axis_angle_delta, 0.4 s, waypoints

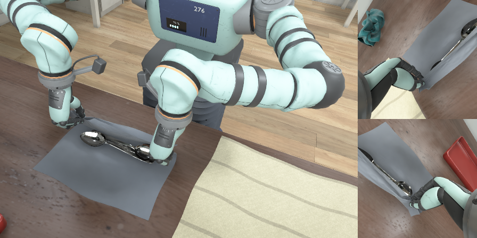R 564 -99 67, -54 0 -84, 84 0 -54, 0, tips 12 29 105, 16 41 105, 5 41 106. L 561 117 67, -53 0 -85, -85 0 53, 0, tips 14 -34 104, 18 -44 105, 3 -39 105. Base. Camera 905 238 519, -69 -21 -70, -37 92 9

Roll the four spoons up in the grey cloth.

right position: 0.5 -0.1 -0.4; rotation: -0.18 0.98 0.00 1.5; gripper: 0.0; thumb: 0.3 2.0 -0.7; index: 0.0 -1.1 -0.4; middle: 0.0 -0.7 -0.4
left position: 0.7 -0.1 -0.4; rotation: 0.03 1.00 0.00 1.4; thumb: 0.1 -1.6 -0.7; index: -0.1 0.9 -0.4; middle: 0.1 0.4 -0.2
base: 0.0 0.0 0.0
